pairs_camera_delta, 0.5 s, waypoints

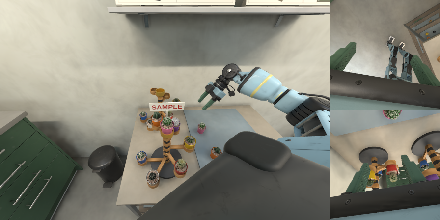R 216 -35 635, -50 69 52, 10 64 -76, 64. L -472 181 51, 0 76 65, 68 -47 56, 110. Base. Head -32 40. Camera 591, 0 -77 -64

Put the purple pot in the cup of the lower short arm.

R: position x=+155 y=+90 z=-47 rotation rx=-0.2 ry=+6.3 rz=+13.5 grip=+3 | L: position x=+0 y=+0 z=+0 rotation rx=+0.0 ry=+0.0 rz=+0.1 | base forward=+0 left=+0 turn_left=+0.0
